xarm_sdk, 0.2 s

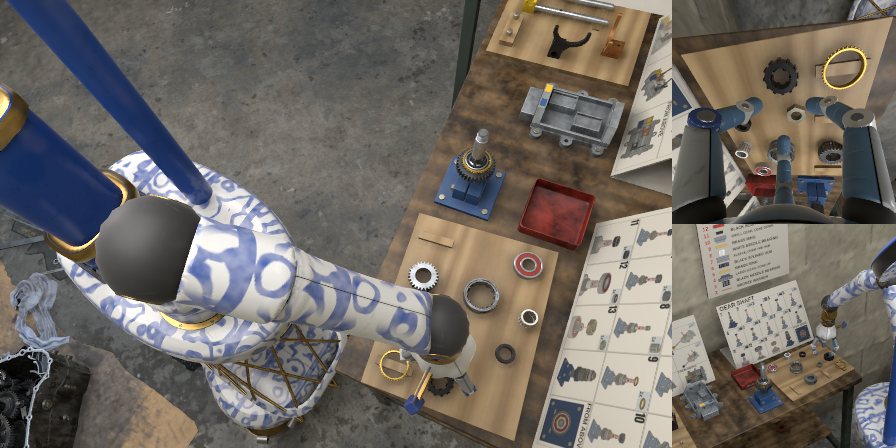R 496 127 77, 8 7 -99, -90 44 -4, 56, tips 0 -36 146, 31 18 147, -31 18 146. Base. Camera 511 -13 919, -32 27 -91, 83 55 -13
arm.set_servo_cartesian([495.7, 127.1, 76.5, -177.6, 5.4, -116.0])
arm.set_gripper_position(335)
arm.move_thumb(0.0, -36.0, 146.3)
arm.move_index(31.0, 18.4, 146.8)
arm.move_middle(-31.3, 17.8, 146.1)
base.move(0.0, 0.0, 0.0)

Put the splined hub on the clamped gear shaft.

arm.set_servo_cartesian([505.8, 98.4, 61.2, -180.1, 0.5, -115.6])
arm.move_thumb(0.0, -36.3, 146.4)
arm.move_index(30.4, 17.7, 146.5)
arm.move_middle(-31.6, 17.9, 146.2)
base.move(0.1, 0.2, 0.0)
